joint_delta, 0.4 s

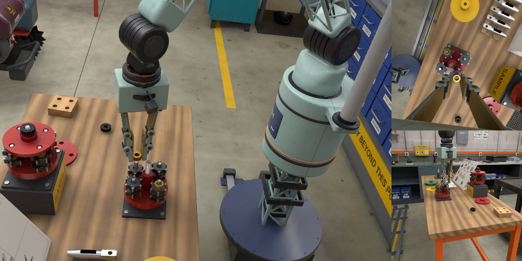R joints -34 36 107 0 37 -71, 641 416 151, 0 0 -100, 97 26 0, 23. Torso joints 164. Camera 615 1255 924, -11 -77 -63, -99 4 13

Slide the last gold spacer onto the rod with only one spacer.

R499519506499475502477
